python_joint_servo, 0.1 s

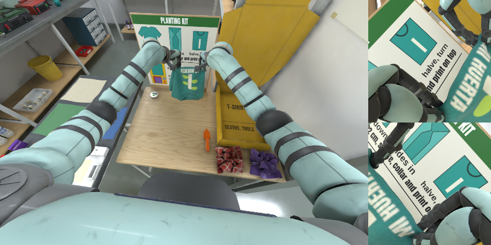R joints 61 12 -30 67 37 -69 47, 670 -12 1074, 30 9 -95, 91 27 31, 1, tips 14 29 105, 19 42 105, 4 43 106. L joints 54 25 -25 74 54 -66 28, 666 109 1075, 29 -13 -95, -87 39 -32, 1, tips 12 -31 106, 18 -44 106, 3 -47 105. Torso joints 347. Base. Head 7 55. Camera 84 9 1464, 53 7 -84, 12 -99 0
right.servo_j([1.070, 0.212, -0.522, 1.161, 0.640, -1.212, 0.821])
right.gripper.move(0.001)
right.move_thumb(0.014, 0.029, 0.105)
right.move_index(0.019, 0.042, 0.105)
right.move_middle(0.004, 0.043, 0.106)
left.servo_j([0.951, 0.435, -0.428, 1.297, 0.949, -1.160, 0.481])
left.gripper.move(0.001)
left.move_thumb(0.012, -0.031, 0.106)
left.move_index(0.018, -0.044, 0.106)
left.move_middle(0.003, -0.047, 0.105)
torso.move(0.347)
base.move(0.000, 0.000, 0.000)
head.move(0.116, 0.967)

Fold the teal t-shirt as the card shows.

right.servo_j([1.052, 0.216, -0.594, 1.143, 0.572, -1.129, 0.887])
right.gripper.move(0.000)
right.move_thumb(0.014, 0.047, 0.099)
right.move_index(0.017, 0.032, 0.101)
right.move_middle(0.004, 0.037, 0.103)
left.servo_j([0.908, 0.441, -0.433, 1.280, 0.936, -1.061, 0.400])
left.gripper.move(0.000)
left.move_thumb(0.014, -0.052, 0.098)
left.move_index(0.016, -0.031, 0.100)
left.move_middle(0.004, -0.042, 0.103)
